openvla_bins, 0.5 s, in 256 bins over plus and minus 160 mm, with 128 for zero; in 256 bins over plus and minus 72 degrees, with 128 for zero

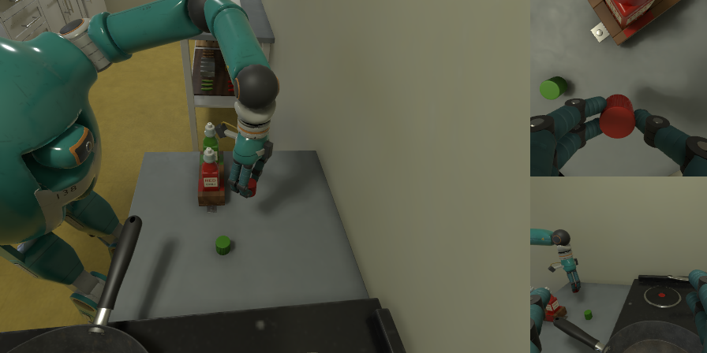R -326 132 172, 90 -20 40, 41 72 -56, 126, tips 0 -75 146, 12 74 147, -12 74 147. L -35 16 639, -9 69 71, 51 -58 63, 23, tips 0 21 145, 12 -19 146, -12 -19 146. Base. Camera 594, 9 -69 -72

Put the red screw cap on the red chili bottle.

128 128 128 128 128 128 255 128 128 128 128 128 128 128 128 128 81 59 108 130 113 112 16 128 126 128 128 130 128 128 129 128 128 128 128
